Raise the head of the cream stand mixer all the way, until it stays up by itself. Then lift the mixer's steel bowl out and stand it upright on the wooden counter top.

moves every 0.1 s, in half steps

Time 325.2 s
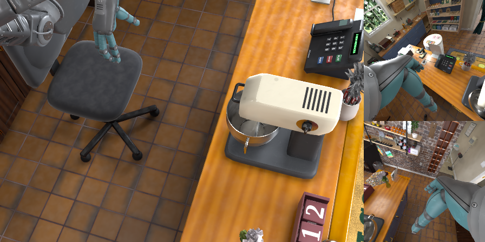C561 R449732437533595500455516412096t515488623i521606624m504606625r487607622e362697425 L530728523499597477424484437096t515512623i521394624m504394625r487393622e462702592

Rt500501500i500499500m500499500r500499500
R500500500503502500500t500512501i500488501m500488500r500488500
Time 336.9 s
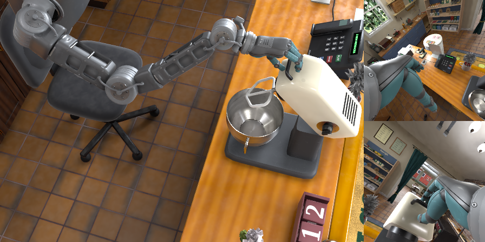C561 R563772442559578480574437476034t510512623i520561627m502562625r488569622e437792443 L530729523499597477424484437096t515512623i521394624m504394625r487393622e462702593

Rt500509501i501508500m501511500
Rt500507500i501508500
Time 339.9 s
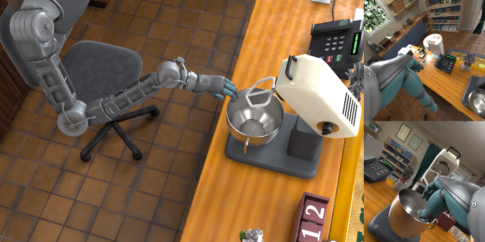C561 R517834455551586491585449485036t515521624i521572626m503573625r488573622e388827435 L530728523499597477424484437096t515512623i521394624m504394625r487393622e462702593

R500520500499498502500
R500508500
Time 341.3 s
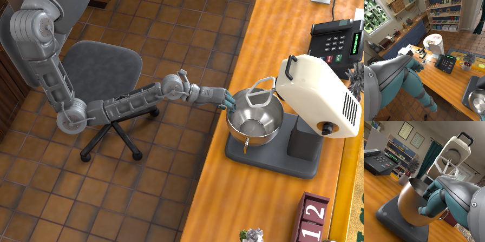C561 R518852455549587492585450486015t515530624i521558626m504561625r488561622e386830439 L530728523499597477424484437096t515512623i521394624m504394625r487393622e462702593

R501528498t500504500i500494500m500495500r500495500e498506510
R500518500t500504500i500498499m500495500r500495500e498504506
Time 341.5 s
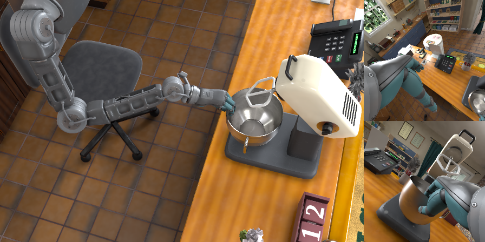C561 R519855455550587492585450486010t515532624i521556626m504558626r488558622e386830440 L530728523499597477424484437096t515512623i521394624m504394625r487393622e462702593

R498510499t500502500m500495500r500495500e499502502
Rt500499500m500494500r500495500e499500502
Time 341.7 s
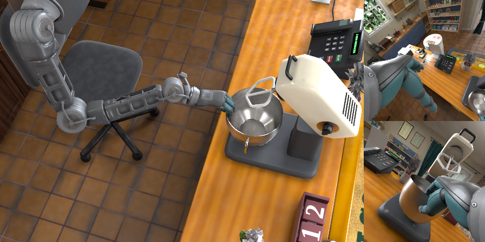C561 R518855455549587492585450485008t515533624i521557625m504555626r488555622e386831440 L530728523499597477424484437096t515512623i521394624m504394625r487393622e462702593

Rt500501500i500499500m500497500r500494500
Rt501515495i499491497m500497498
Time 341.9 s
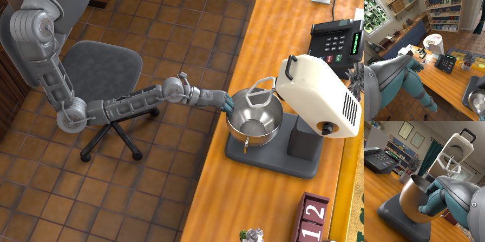C561 R518855455549587492585450486007t515533624i521556625m504552626r488553622e386831440 L530728523499597477424484437096t515512623i521394624m504394625r487393622e462702593

Rt503531487i499482492m500494495r500495498
Rt505539479i498477489m501491494r501492496
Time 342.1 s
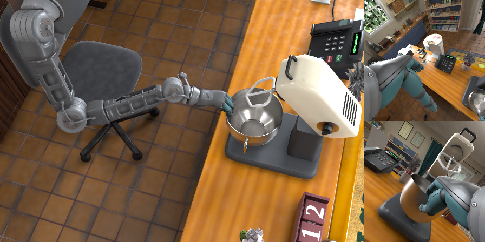C561 R518856455549587492586450485001t516536623i522553624m504551624r487552622e386831440 L530728523499597477424484437096t515512623i521394624m504394625r487393622e462702593

Rt504533483i498482491m501493496
Rt503531485i497483492m501494497
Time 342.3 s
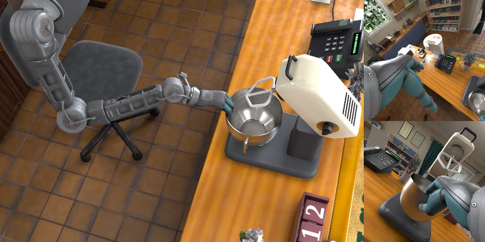C561 R518856455549587492586451485000t517537623i524553624m505551623r487552622e386830440 L530728523499597477424484437096t515512623i521394624m504394625r487393622e462702593

Rt501526488i497486494m500496498r501493497
Rt501531485i496484492m500495497r501493496
